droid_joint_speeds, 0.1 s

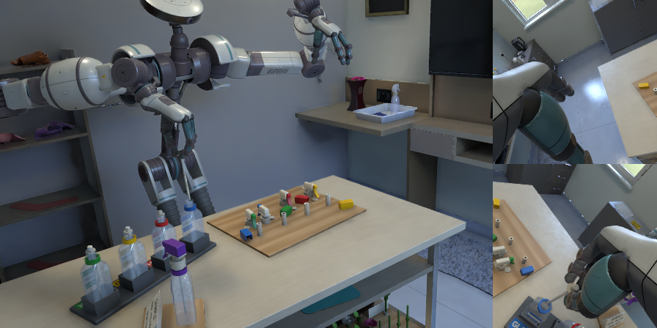R joints 118 85 -91 123 83 -61 20, 594 -387 315, 0 0 -100, 94 34 0, 13, tips 21 37 153, 34 71 154, 9 70 154. L joints 78 71 -21 128 77 -102 43, 544 365 468, 0 0 -100, -100 0 0, 119, tips 21 14 152, 30 -130 154, 6 -130 154. Torso joints 508. Base. Camera 1637 -1058 656, -72 63 -31, 68 73 -9

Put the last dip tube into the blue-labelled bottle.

[-0.03, 0.00, -0.01, 0.00, -0.03, 0.03, 0.01, 1.00, 0.000, 0.000, 0.000, 0.000, 0.000, 0.000, 0.000, 0.000, 0.000, 0.00, 0.00, 0.00, 0.00, 0.00, 0.00, 0.00, 0.00, 0.000, 0.000, 0.000, 0.000, 0.000, 0.000, 0.000, 0.000, 0.000, 0.000, 0.000, 0.000, 0.00]
